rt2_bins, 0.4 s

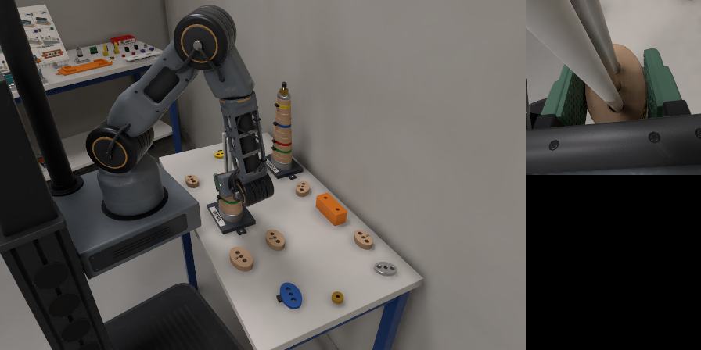R 301 -49 134, 19 89 -42, 98 -21 0, 52. Base. Camera -155 -781 723, 51 65 -56, 79 -62 0

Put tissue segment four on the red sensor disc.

0 128 128 128 128 128 128 76 128 128 128
